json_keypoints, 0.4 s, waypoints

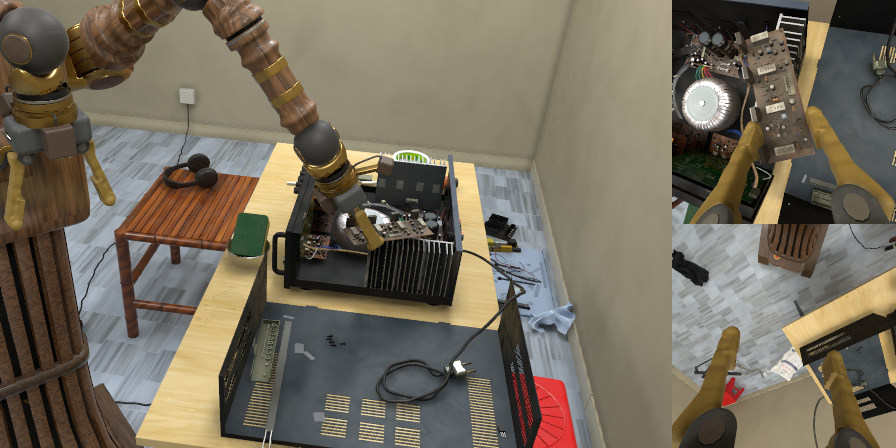R 429 36 339, 0 0 -100, 0 100 0, 100. L 483 522 171, 13 48 -87, 96 -28 -2, 53. Camera 1181 -154 760, -65 56 -51, 62 78 7
{"right": {"points": [429.2, 36.8, 459.4, 429.2, -23.5, 339.6, 429.1, 96.5, 339.2]}, "left": {"points": [467.6, 463.6, 274.7, 518.0, 511.2, 170.1, 448.0, 532.0, 171.4]}}

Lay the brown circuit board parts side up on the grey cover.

{"right": {"points": [429.0, 36.5, 459.5, 429.1, -23.7, 339.6, 429.0, 96.3, 339.3]}, "left": {"points": [509.8, 447.5, 266.8, 571.2, 475.3, 161.8, 516.1, 515.5, 162.4]}}
